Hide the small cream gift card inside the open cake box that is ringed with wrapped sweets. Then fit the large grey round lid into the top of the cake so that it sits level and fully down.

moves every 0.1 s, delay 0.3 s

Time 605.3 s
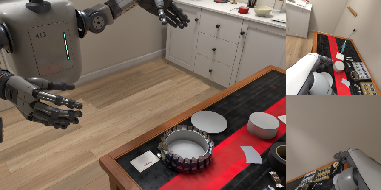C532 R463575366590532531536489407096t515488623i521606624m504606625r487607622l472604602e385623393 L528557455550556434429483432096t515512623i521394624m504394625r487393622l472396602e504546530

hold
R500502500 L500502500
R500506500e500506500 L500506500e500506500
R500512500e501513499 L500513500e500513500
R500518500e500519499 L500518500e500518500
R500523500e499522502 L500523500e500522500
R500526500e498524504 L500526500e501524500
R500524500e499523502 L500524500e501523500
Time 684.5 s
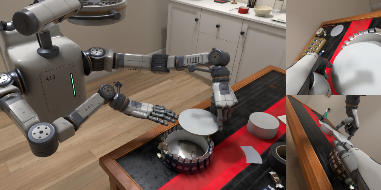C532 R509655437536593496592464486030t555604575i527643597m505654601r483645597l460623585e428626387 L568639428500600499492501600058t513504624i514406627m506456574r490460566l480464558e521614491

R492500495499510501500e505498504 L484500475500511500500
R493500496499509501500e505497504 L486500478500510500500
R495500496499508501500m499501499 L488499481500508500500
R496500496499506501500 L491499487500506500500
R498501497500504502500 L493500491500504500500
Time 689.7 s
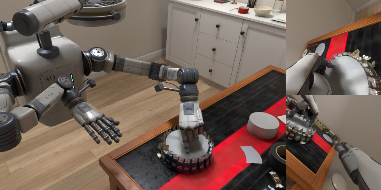C532 R466644408526593475570464438030t555604575i527643597m504653602r483645597l460623585e411605372 L541648411517599496514502599057t515504624i516407627m506456574r490460566l480464558e519625494

L500503500
L500504500
L500504500
L500505500
L500506500500499500500
hold
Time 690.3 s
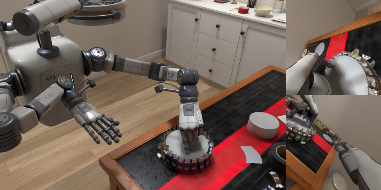C532 R466644408525593475570464438030t555604575i527643597m504653602r483645597l460623585e411605372 L541649411517598496514502599057t515504624i516407627m506456574r490460566l480464558e519625494

hold
L501495502
L503483505499499501500t501500500
L508469511497496501500t500504500i500497499
L512463519496492501500t500509499i500491498l500499500
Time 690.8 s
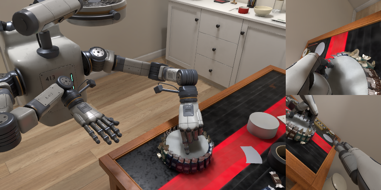C532 R466644408526593475570464438030t555604575i527643597m504653602r483645597l460623585e411605372 L541649411517598496513502599058t514505624i516408627m506456574r490460566l480464558e519625495

L517465526495488501500i500489497
L520471531494486502500i500489497l500499500
L521477533493486502500l500499500
L521483533493486502500
L520487532494486502500i500498499l500499501
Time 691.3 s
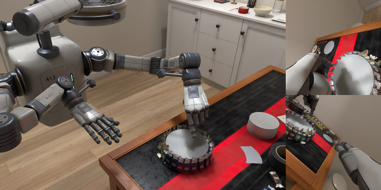C532 R466644408525593475570464438030t555604575i527643597m504653602r483645597l460623585e411605372 L545636417516598493505506600066t515511623i516404627m506456574r490460566l480464558e519620500

L517490527495488502500
L513493520496492501500l500499501
L508496513498495501500
L504499506499497500500l500499501
hold
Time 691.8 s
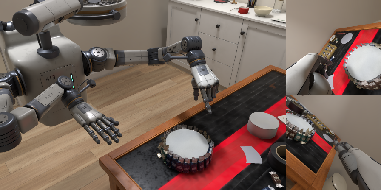C532 R466644408526593475570464438030t555604575i527643597m504653602r483645597l460623585e411605372 L556625435516598485477519595071t515513623i516397625m506456574r490460566l479462558e516616515

L500500500500500500500
hold
hold
hold
hold
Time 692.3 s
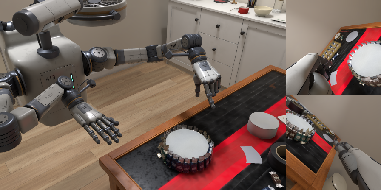C532 R466644408525593475570464438030t555604575i527643597m504653602r483645597l460623585e411605372 L559623439516597483472521594071t515513623i516398625m506456574r490460566l479461559e515614519

hold
hold
hold
hold
hold
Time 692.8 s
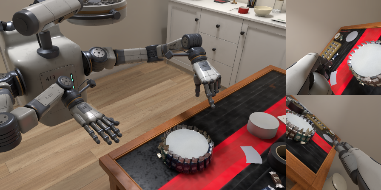C532 R466644408525593475570464438030t555604575i527643597m504653602r483645597l460623585e411605372 L559623439516597483472521594071t515513623i516398625m506456574r490460566l479461559e515614519

hold
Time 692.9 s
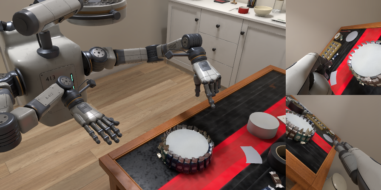C532 R466644408525593475570464438030t555604575i527643597m504653602r483645597l460623585e411605372 L559623439516597483472521594071t515513623i516398625m506456574r490460566l479461559e515614519

hold
hold
hold
hold
hold
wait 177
done
